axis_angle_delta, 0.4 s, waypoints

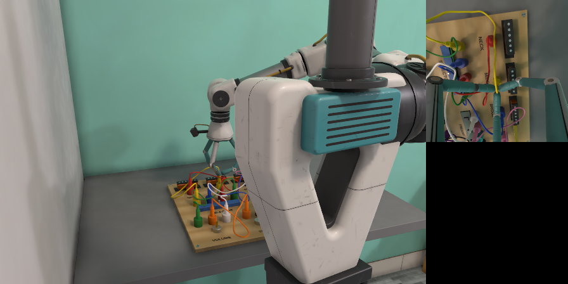R 602 -135 45, 0 0 -100, 71 -71 0, 7, tips 0 -10 167, 9 5 168, -8 5 168. Base. Camera -316 320 516, 86 -40 -31, -43 -90 -1

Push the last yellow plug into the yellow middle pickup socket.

position: 0.0 0.0 -0.2; rotation: -0.90 -0.33 -0.27 0.1; gripper: 0.0; thumb: 0.0 0.7 -0.2; index: -0.7 -0.4 -0.3; middle: 0.7 -0.5 -0.3
base: 0.0 0.0 0.0
